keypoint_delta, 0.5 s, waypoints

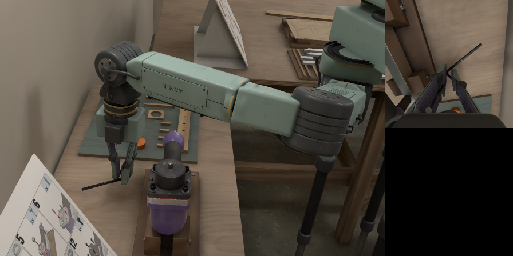R -110 596 784, 0 100 0, -98 0 22, 11. Camera 666, 3 52 85, 100 -6 0

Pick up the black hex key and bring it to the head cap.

R558343458427494543448485521
